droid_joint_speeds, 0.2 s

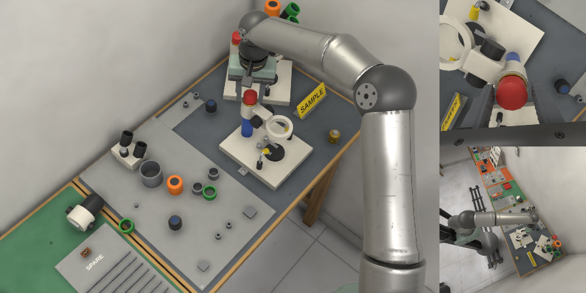R joints 48 46 35 76 -26 67 -136, 586 -285 178, -1 1 -100, 82 58 0, 45. Torso joints 506. Base. Camera 113 361 1118, 37 -42 -83, -74 -67 1

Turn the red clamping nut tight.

[0.00, 0.00, 0.00, 0.00, 0.00, 0.00, -0.01, 1.00, 0.000, 0.000, 0.000, 0.00]
